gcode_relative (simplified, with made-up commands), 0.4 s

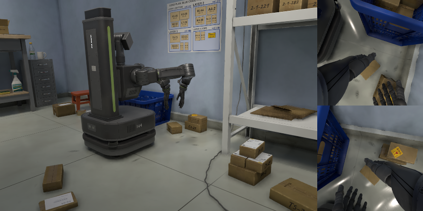R 501 -115 266, -64 52 -57, 59 -16 -79, 31, tips 57 74 73, 28 114 89, 5 122 93, -18 114 89, -40 96 77. L 486 -105 266, 76 -29 -58, 43 -43 79, 31, tips 58 -74 73, 27 -113 89, 5 -122 93, -18 -115 89, -40 -96 77. Base. Camera -994 -1342 673, 71 67 -22, 68 -73 -3

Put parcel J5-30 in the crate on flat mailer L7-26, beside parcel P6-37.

T1 G91 G1 X-0.3 Y0.3 Z-63.9 A0.0 B0.0 C0.0 S30.8
T2 G91 G1 X-0.9 Y0.4 Z-65.2 A0.3 B-0.3 C0.0 S30.9
